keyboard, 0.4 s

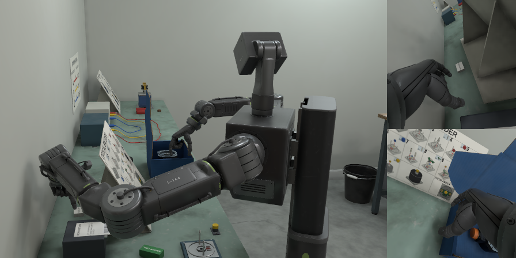R -43 514 1506, 1 96 -27, -100 0 -3, 39, tips 13 4 104, 13 74 105, 5 36 62, -8 34 55, -18 33 50. L -359 542 1121, 19 98 9, 44 0 -90, 41, tips 12 -3 104, 13 -76 105, 5 -37 62, -8 -34 56, -18 -33 50. Base. Camera 655, 1 26 96, 100 -2 0

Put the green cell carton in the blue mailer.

L> a7 f20 w42 x1
